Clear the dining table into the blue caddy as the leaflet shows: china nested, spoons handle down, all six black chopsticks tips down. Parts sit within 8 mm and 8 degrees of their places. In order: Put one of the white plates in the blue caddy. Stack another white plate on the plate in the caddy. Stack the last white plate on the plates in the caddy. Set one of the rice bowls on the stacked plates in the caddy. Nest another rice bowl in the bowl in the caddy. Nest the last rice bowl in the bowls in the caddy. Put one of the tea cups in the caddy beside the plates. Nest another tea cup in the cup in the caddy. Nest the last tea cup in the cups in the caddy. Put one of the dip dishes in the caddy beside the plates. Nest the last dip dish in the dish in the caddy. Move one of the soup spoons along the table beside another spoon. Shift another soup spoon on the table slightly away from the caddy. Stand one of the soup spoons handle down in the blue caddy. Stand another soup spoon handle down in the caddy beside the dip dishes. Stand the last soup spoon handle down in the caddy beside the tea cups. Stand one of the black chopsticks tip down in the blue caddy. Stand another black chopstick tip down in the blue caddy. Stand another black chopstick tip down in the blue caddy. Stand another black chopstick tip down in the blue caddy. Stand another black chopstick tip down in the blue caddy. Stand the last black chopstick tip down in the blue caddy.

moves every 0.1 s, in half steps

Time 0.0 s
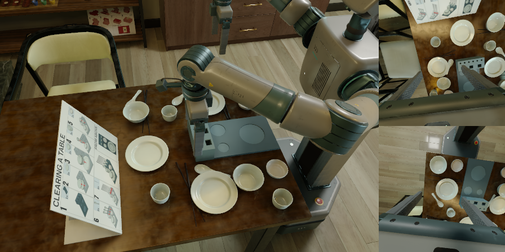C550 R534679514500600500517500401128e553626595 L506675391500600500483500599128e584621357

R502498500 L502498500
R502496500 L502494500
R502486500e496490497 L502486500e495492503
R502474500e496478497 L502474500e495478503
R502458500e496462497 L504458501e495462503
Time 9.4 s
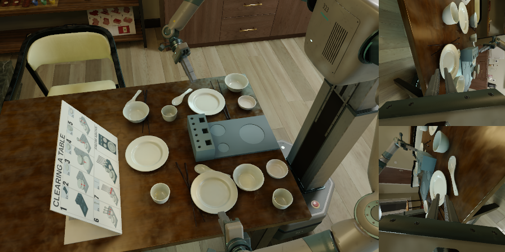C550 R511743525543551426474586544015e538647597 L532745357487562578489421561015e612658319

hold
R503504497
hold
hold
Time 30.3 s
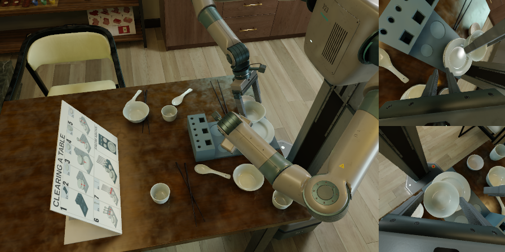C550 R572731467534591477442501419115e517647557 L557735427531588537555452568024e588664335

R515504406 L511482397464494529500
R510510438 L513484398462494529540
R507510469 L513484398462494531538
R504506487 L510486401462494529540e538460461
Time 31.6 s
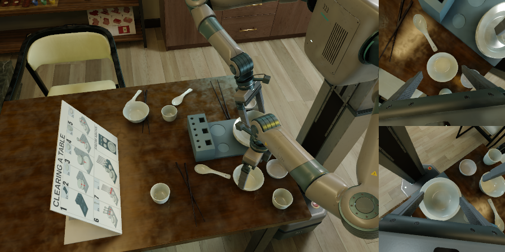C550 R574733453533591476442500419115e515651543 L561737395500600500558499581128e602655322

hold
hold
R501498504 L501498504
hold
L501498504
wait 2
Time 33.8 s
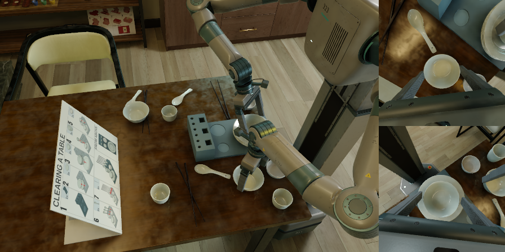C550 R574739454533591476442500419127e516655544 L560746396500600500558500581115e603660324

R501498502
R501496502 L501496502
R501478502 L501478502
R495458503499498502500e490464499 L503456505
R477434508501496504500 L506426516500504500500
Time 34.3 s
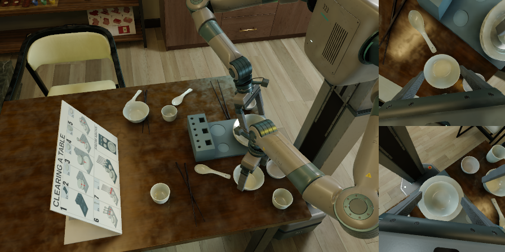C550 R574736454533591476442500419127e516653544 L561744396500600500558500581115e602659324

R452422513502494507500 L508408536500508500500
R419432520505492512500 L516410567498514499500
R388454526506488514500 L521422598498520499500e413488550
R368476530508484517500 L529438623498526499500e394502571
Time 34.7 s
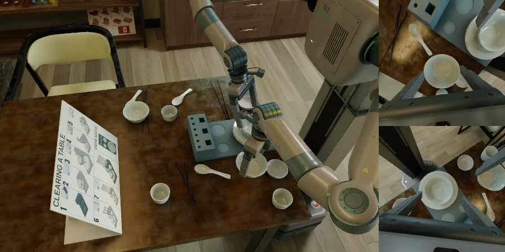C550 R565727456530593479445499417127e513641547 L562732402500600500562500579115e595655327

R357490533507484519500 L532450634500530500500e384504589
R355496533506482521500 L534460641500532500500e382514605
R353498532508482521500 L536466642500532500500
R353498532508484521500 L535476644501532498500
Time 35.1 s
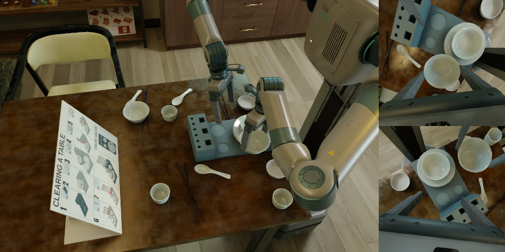C550 R542725460522596485453497412127e513634551 L566724423499600500574501568115e576657342

R353498532508484521500e498468506 L536484642501530498500
R351498532508484521500e498474499 L532494632500528500500
R351498532508484521500e497474495 L529502617502526501500
R351498532508484521500 L523510586502520501500
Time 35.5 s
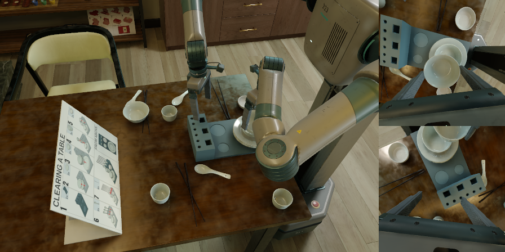C550 R516725466512599491463496407127e513629551 L571722447500600499585500553115e561661364

R352498530508482523500 L517516557
R352498530508482523500 L510514530
R352498530508482523500
R352498530508484521500 L503502505500502500500
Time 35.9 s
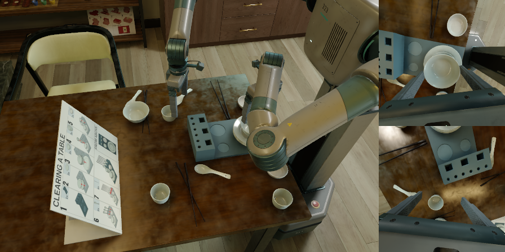C550 R495726470503600495471496404127e513628550 L573724454500600500587500549115e559664372

R352496530508484521500
R352496530508484521500
R352498530508484523500e493504458
R354506528508484523500
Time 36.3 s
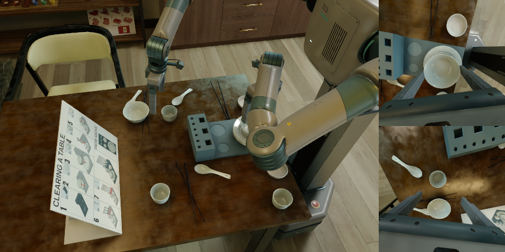C550 R468726475491600499482498402127e512628546 L573725455500600500588500548115e558664372

R363516527508484523500
R389538522505486518500
R418554516504490514500
R452556509
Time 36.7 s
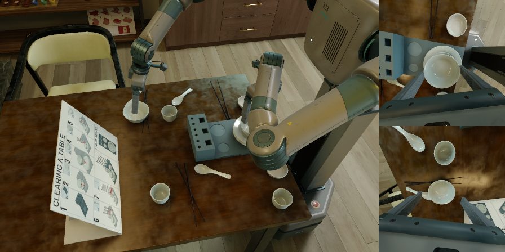C550 R448730479482598501490500401127e511632539 L573725455500600500588500548115e559664372

R476548503
R492530500
hold
R502504499
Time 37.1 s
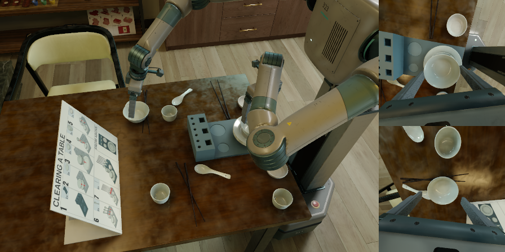C550 R445736479480598502491500400127e512637536 L573725455500600500588500548115e559664372

hold
hold
hold
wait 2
L503498497
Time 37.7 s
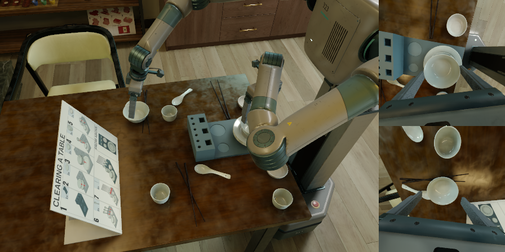C550 R445737479480598502491500400127e512637536 L573725455500600500588500548115e559664372

R505496497
hold
hold
hold
hold
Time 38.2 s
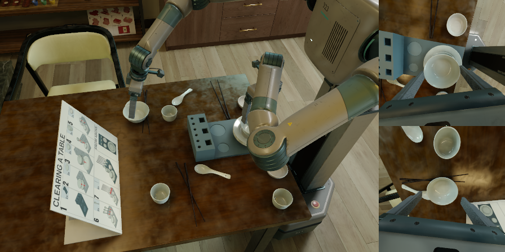C550 R445737479480598502491500400127e512637536 L573725454500600500588500548115e559664372

R502510501 L504516499
R502522499 L504534499
R502536499 L504550499
R502540499 L504554499
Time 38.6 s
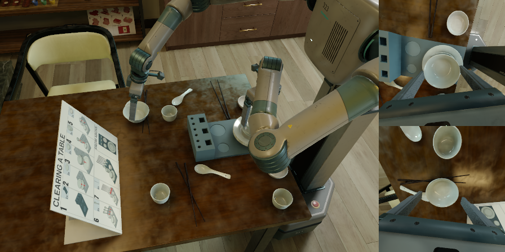C550 R445741479480598502491500400127e512639535 L573730454500600500588500548115e560666371

R502536499 L502548499
R502528499 L504540499
R504518501 L504526499
hold
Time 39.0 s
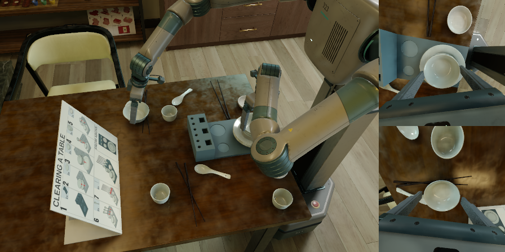C550 R445745479480598502491500400127e513643533 L573736454500600500588500548115e563670371

hold
R502498499499500502474 L502500499500500500512
hold
hold
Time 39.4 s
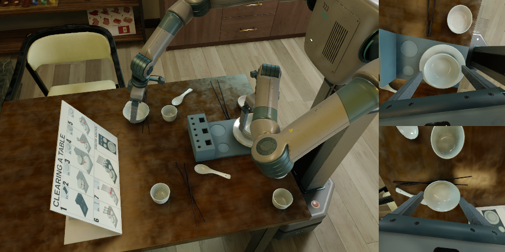C550 R445746479479598502491500400116e513643534 L574737454500600500588500548127e563671371

hold
R502494501 L502496501
R502476501 L502480499
R504454499 L503460490
R518430497 L507450469500504500500
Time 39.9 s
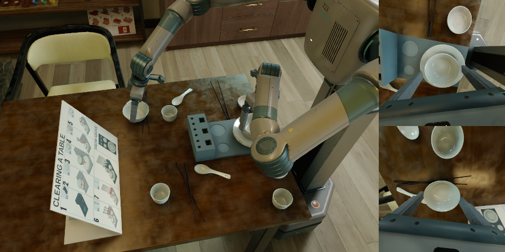C550 R445745479479598502491500400116e512641535 L573735454500600500588500548127e563670370

R540416493 L513452441500508500500
R573424486 L519470408500512500500
R604438480 L520488381500514500494
R628454475 L512504364500516500500
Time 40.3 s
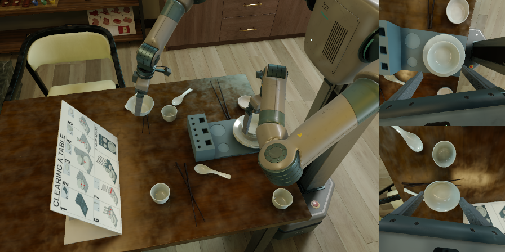C550 R454732477479598501491499400115e512632542 L575729442500600500590500543121e567664358

R639462474e500456527 L504516357500516500491
R643468473 L500520356500518500500
R645470474 L501520354500516500491
R647472474 L507516354500516500500
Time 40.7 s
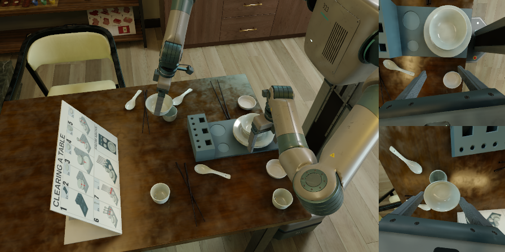C550 R473727473478598501491499400116e512625546 L576732422500600501593500536103e584657335

R647474474 L515512354499516502491
R648476472 L525506355498516501500e642440400
R648480472 L535500358498516501495e647436411
R648482472 L542494364498516499500
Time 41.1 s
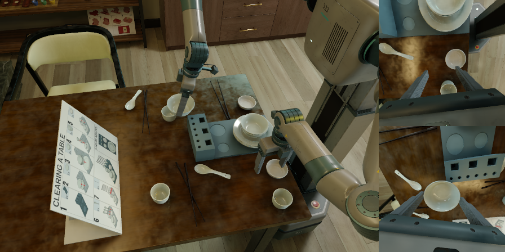C550 R496723469479598502490499400116e512623545 L578734399500600500596500527089e607648318

R647484474 L548492372500516500500
R647486474e493504444 L548498393500514500500
R647488474e495506432 L545508415500512500500
R645490474e499510418 L532522447
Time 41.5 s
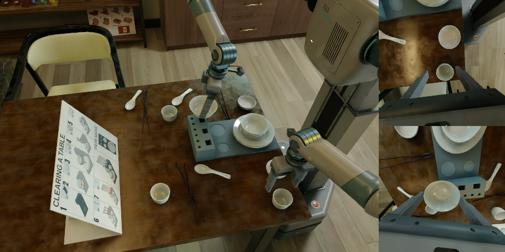C550 R519721464479598502490500400116e511623538 L585733379500600501598500519089e630640310

R645492474 L519528470
R645494475 L508522488
R645496475
R645496474
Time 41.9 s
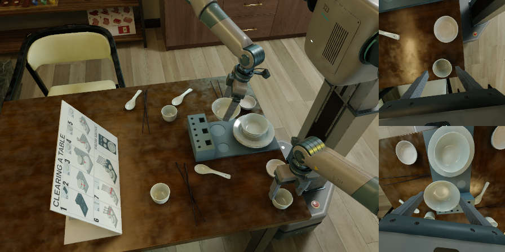C550 R544720460479598502490500400116e511627523 L588737374500600501599500517089e635640309

R645498474 L503500503
R632500476e526536376
R616504480
R586510485
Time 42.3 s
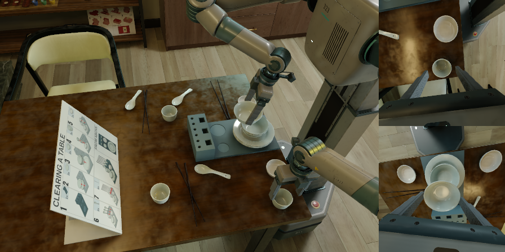C550 R566720455479598502490500400116e514633503 L589738373500600501599500517089e635640309

R559516492
R532514499
R516508501
hold
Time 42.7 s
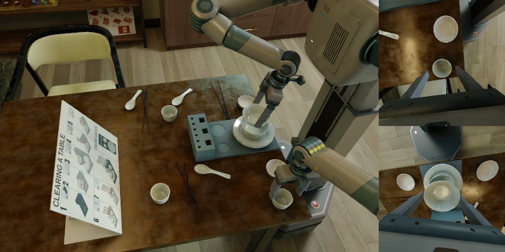C550 R573722454479598502490500400116e517637496 L589738374500600500599500517089e634640309

hold
hold
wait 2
R501498504 L501498504
L500496506
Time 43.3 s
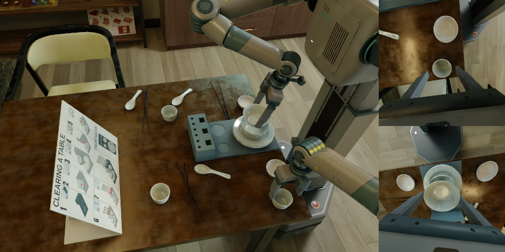C550 R573723454479598502491500400115e517637496 L588738374500600500599500517089e634640309

hold
R501498504
hold
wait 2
R501516502 L501512502
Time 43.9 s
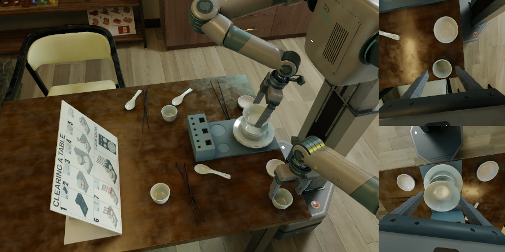C550 R573723454479598502491500400115e517637496 L588737374500600500599500517089e634640309

R499534502 L501524502
R499550502 L501536502
R499556502 L501540502
R502550501 L501538502
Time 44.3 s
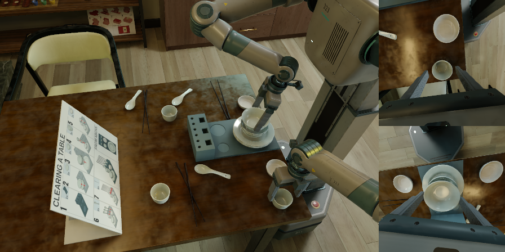C550 R573729454479598502491500400115e518642497 L588742374500600501599500517089e633642310

R503540503 L501530502
R503524503 L501518502
hold
R501504502
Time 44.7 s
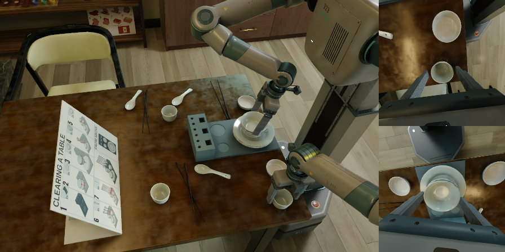C550 R573734454479598502491500400116e518646497 L588746374500600501599500517089e632644310

R501502502500500500511 L501500502498500501470
R501500502
L501498502
L501498502500500500500
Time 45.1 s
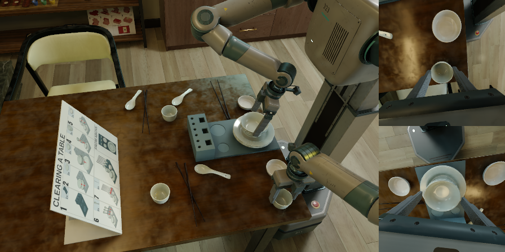C550 R573735454479598502491500400126e518646497 L588747374500600500599500517070e632645310

R501496502 L501494502
R499480502 L501478502
R493462504 L499456504500502500500
R472450509501498498500 L492436514500506500500
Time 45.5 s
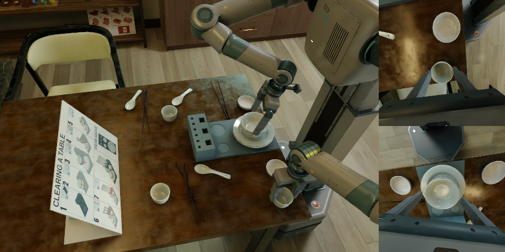C550 R572732454479598502491500400126e518645497 L588743374500600500599500516070e632643310

R447452518501496496500 L481428530500514500500e466474503
R414468525500494494500 L461442555500526500500
R388486534500490494495 L442464579498536499500
R370500537500490492500 L428484596498544499500
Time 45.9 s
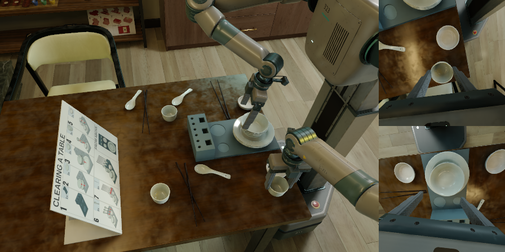C550 R559727458482598502495501400122e513636510 L582735383500600500600500502070e623641311

R366504538500488492493e483450630 L424494603500550500500
R364504538500488492500e489450624 L423498607500550500500
R366504538498488491492e498460614 L423500607502552501500
R364504539498490491500e502464601 L423500609502552501500
